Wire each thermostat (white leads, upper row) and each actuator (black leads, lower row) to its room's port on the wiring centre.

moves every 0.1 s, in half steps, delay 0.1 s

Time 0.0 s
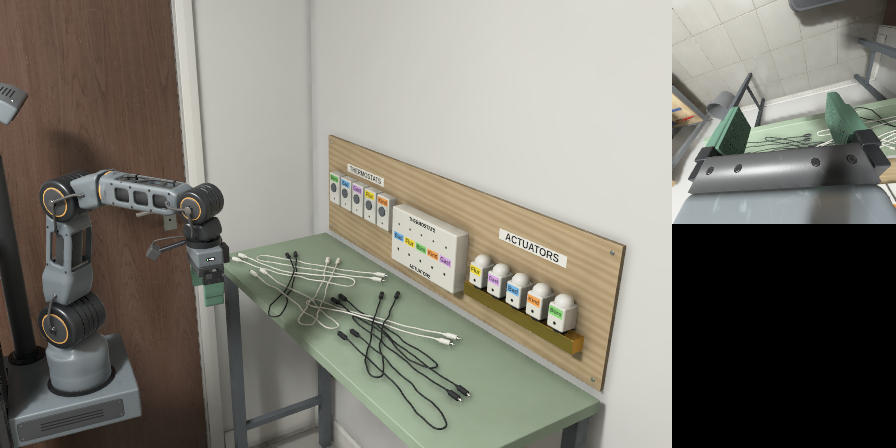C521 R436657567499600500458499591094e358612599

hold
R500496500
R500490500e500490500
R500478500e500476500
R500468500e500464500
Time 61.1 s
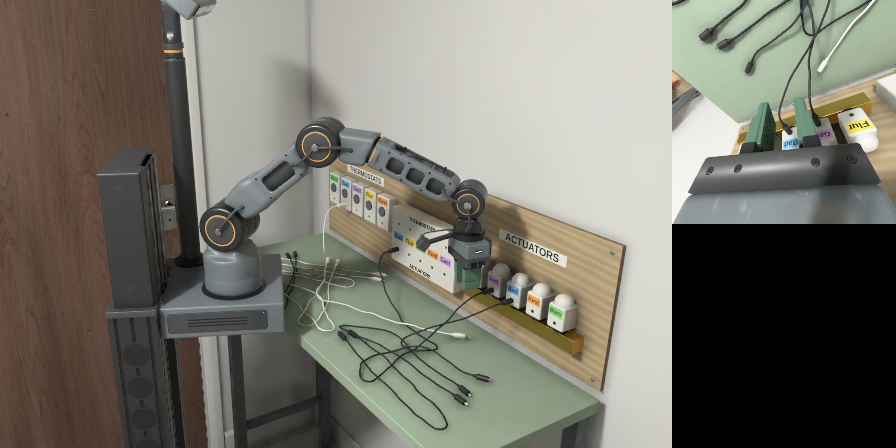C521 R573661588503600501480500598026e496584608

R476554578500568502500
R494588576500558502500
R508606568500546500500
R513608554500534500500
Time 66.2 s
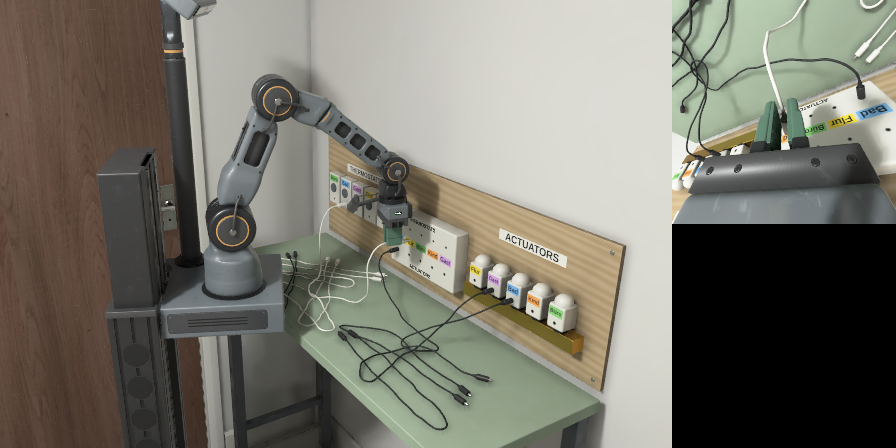C521 R536660651502600500474501597011e468564632

R432478599502460501500
R458494591500468502500
R495518573500478500500
R523532552500488500500
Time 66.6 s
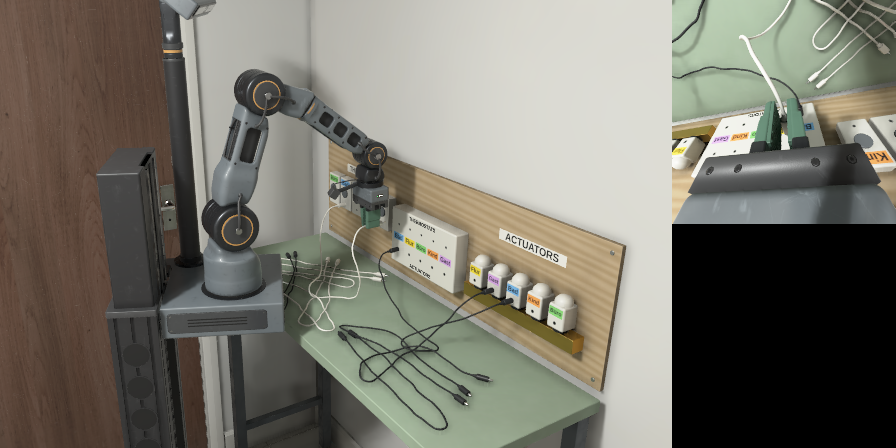C521 R525657669502600500451501587011e460562635

R528530530
R518518514
R505508505502500500500
hold
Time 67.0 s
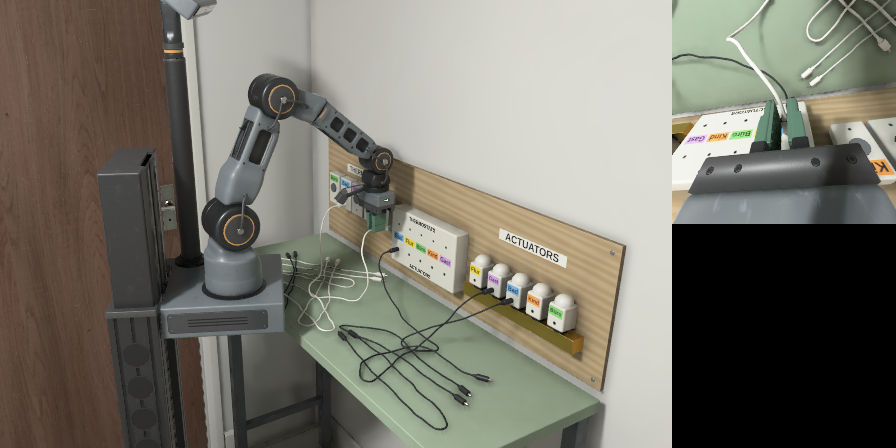C521 R529662675502600501448500585011e467565640

hold
hold
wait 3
R515500509
R529500516
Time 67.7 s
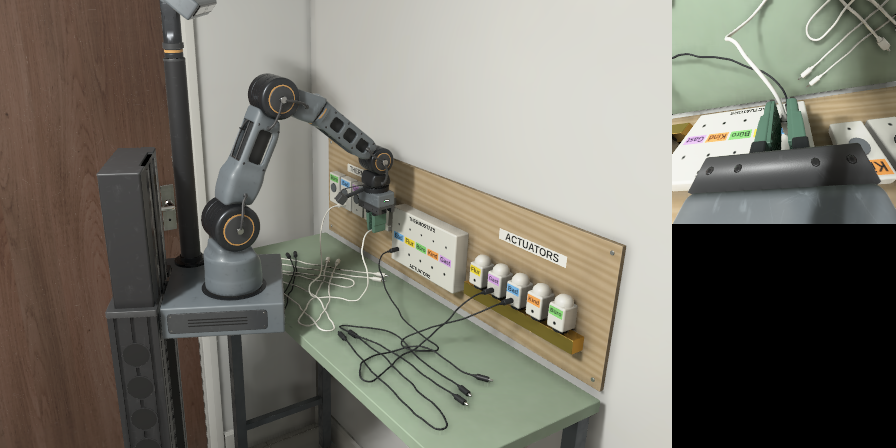C521 R529662675502600501448500585011e467565640

R531500517
R524500515
R517500510
R517500510
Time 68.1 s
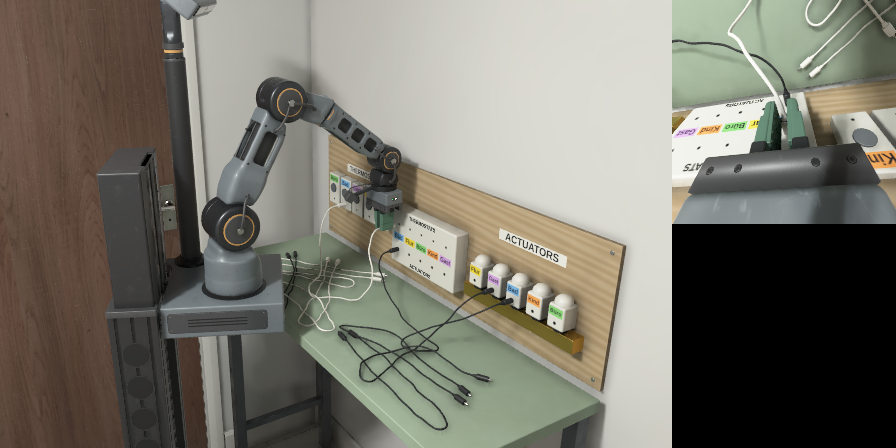C521 R535662678502600501448500585011e471567642

R517500510
R519500512
R519500512
R522500513
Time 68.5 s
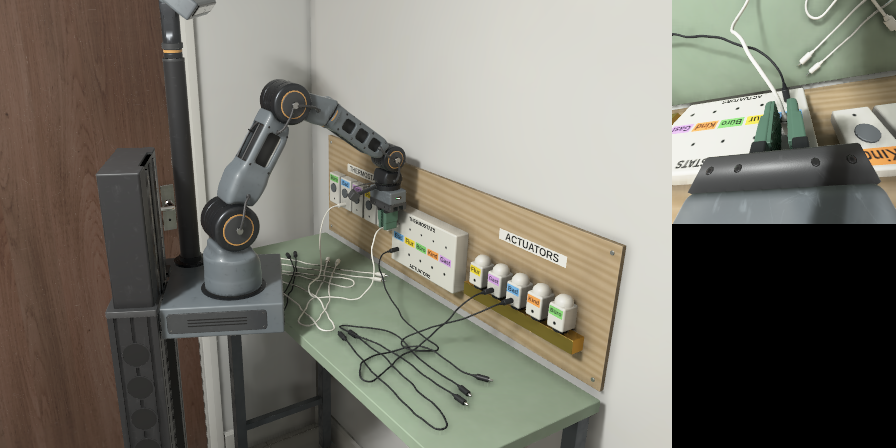C521 R537662680501600500448500585011e474569644

R522500513
hold
hold
R505500503
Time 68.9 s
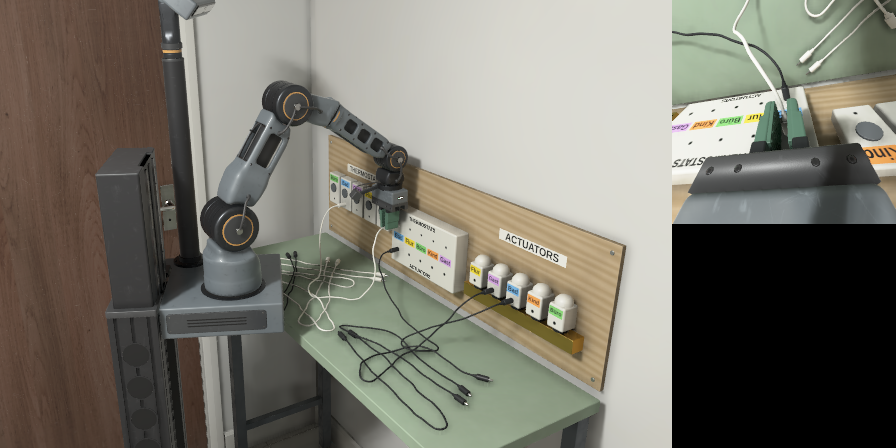C521 R538663680500600500448500585011e475570645

R497500497
R495500497
hold
R495498497
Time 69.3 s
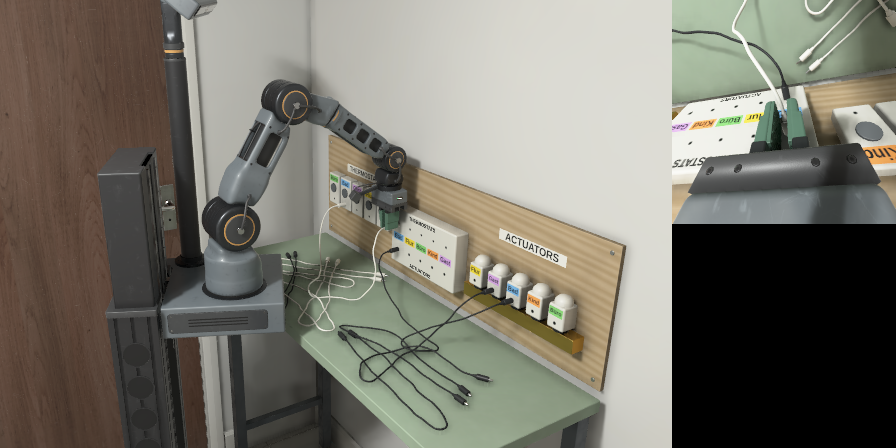C521 R538663680502600501448500585011e474569644

hold
hold
R495498497500500500515
hold
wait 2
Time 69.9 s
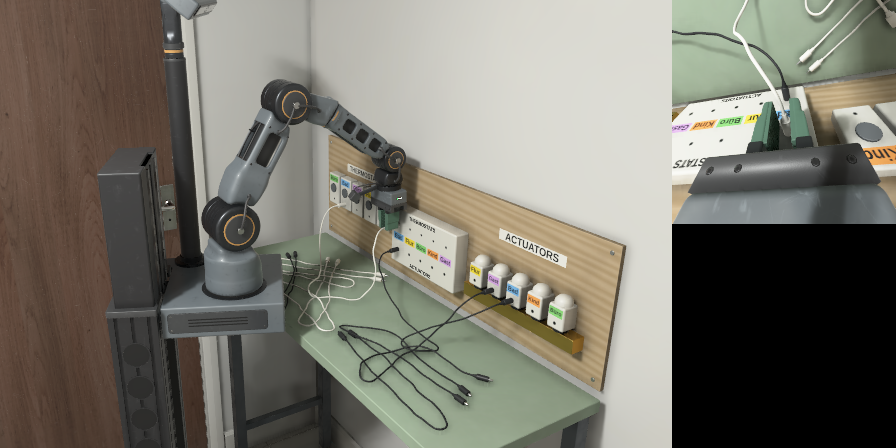C521 R538663680502600501448500585021e474569644

hold
hold
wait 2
R488482493
R473462482
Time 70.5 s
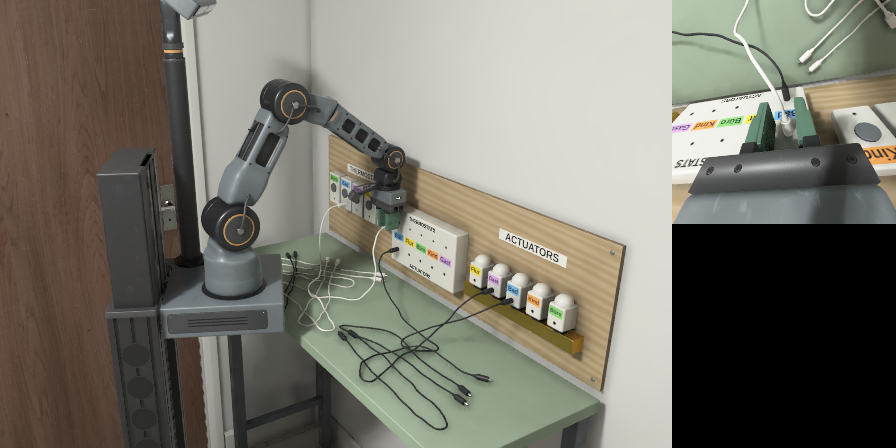C521 R538663680502600501448500585026e474569644

R448450463
R429452447500502500500
R422470424500506500500
R422492402500512502500
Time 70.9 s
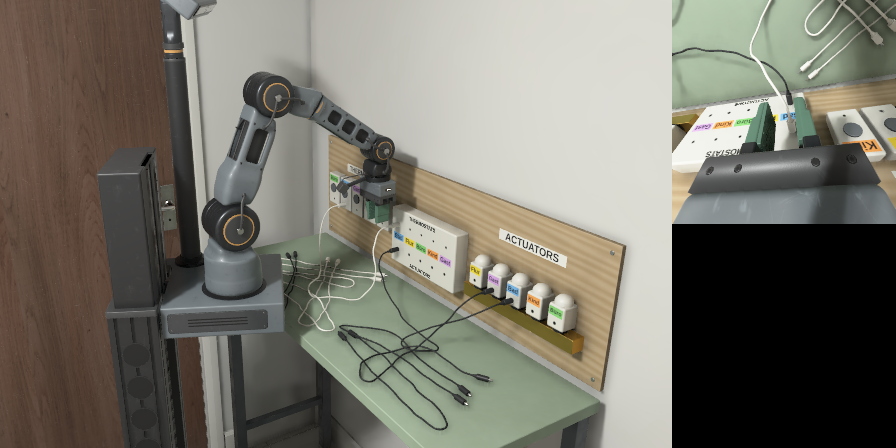C521 R528654673502600501448500586026e462563637

R445516384499518502500
R474532377498522500500
R507542377498526500500
R532546379500528500500
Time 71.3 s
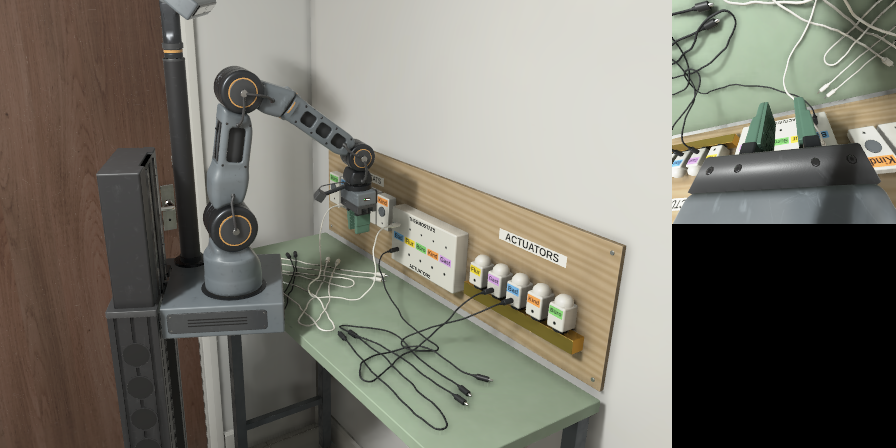C521 R517656651502600501458500591026e448559628

R551548382498530500500
R563548386498532500500
R567546387498532500500
R567544387498532500500
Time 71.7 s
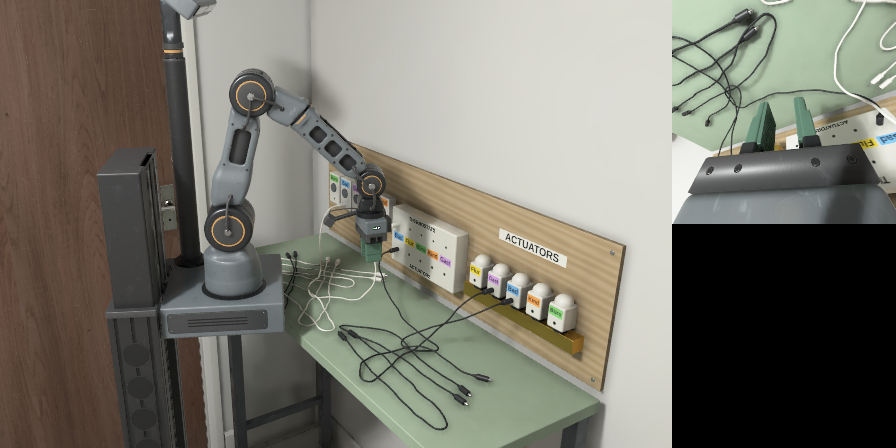C521 R527666625502600501481499598026e463562624

R569540386498532500500
R571538386500532498500
R570536384500532498500
R570534384498532499500
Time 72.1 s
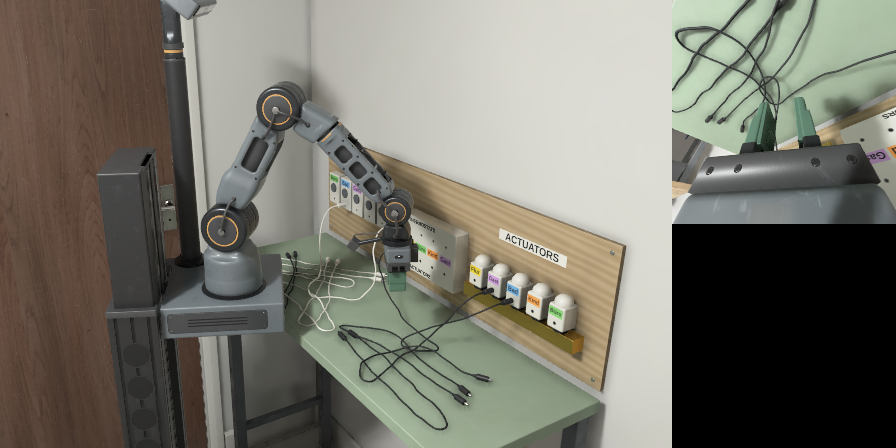C521 R539673605502600501501499600026e476568617

R575534387498532499500
R579536394498532499500
R586546407498530500500
R592552422500528500500
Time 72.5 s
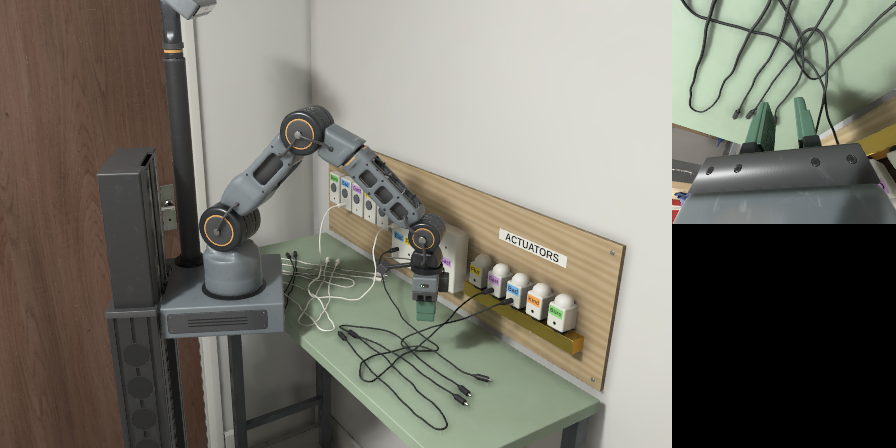C521 R554680582502600500524500597026e490579606

R589556445500522498500
R576552467498516499500
R556540486498510499500
R537526493500508498500
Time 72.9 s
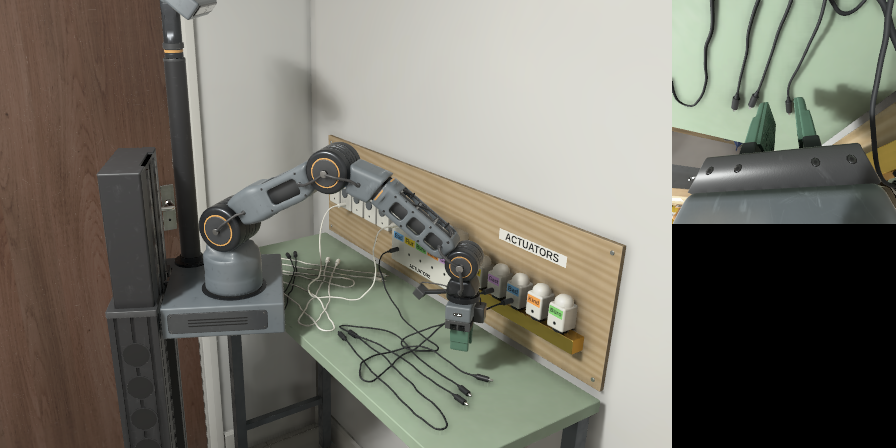C521 R572691570501600499539500592026e503598598

R519514495
hold
hold
hold
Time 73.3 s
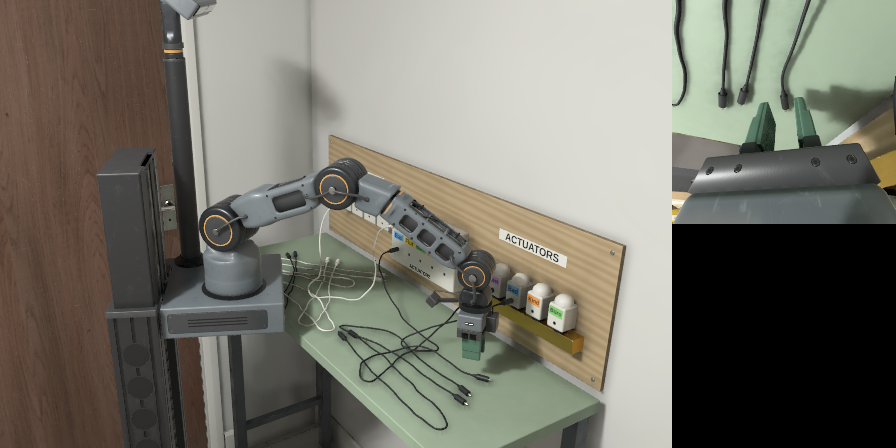C521 R577694569502600499542500591026e506605597

hold
R500518500500504500500
R500538498500508500500
R499554496500508500500
